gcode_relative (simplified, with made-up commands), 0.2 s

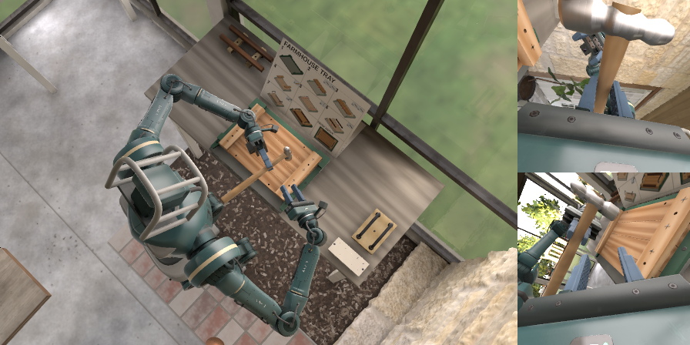R 413 -134 149, 17 97 -17, 71 -24 -66, 46. L 403 -31 185, -22 -97 6, -5 7 100, 23. Base. Camera 164 -442 1744, 12 26 -96, 80 -60 -6

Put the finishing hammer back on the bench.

T1 G91 G1 X7.1 Y16.9 Z8.9 A5.0 B12.1 C-2.5 S45.7
T2 G91 G1 X12.9 Y5.5 Z-2.4 A1.1 B1.9 C4.8 S1.0
